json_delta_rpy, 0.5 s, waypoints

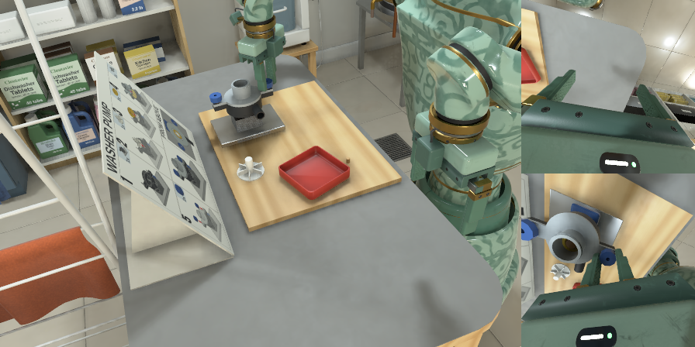R 492 -151 122, -1 0 -100, -82 -57 1, 26. L 392 365 169, 0 0 -100, 0 100 0, 110. Base. Camera 736 750 658, -16 -74 -66, -94 31 -11

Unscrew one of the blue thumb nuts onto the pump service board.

{"right": {"position": {"x": 1.1, "y": -0.7, "z": -0.4}, "rotation": {"roll": 0.5, "pitch": -0.4, "yaw": 63.3}, "grip": 0.00}, "left": {"position": {"x": 0.5, "y": 0.2, "z": -0.2}}, "base": {"forward": 0.0, "left": 0.1, "turn_left": 0.0}}
